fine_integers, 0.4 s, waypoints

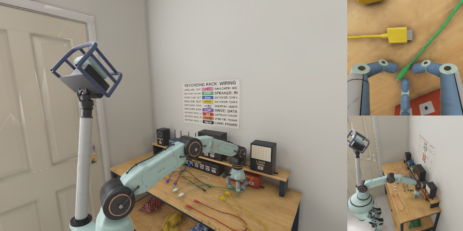R 621 -205 -1, 0 0 -100, 89 45 0, 31, tips 0 -25 132, 20 12 132, -19 11 132. Base. Camera -331 -605 628, 72 68 -15, 68 -73 -5
62061,-20454,-58,-16404,-26781,-78,3088,0,-2499,13244,2000,1166,13236,-1908,1132,13168,0,0,0

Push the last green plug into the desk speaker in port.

62051,-20463,-142,-16404,-26779,-84,3815,0,-3099,13244,2241,1288,13246,-2169,1270,13271,8,-4,0
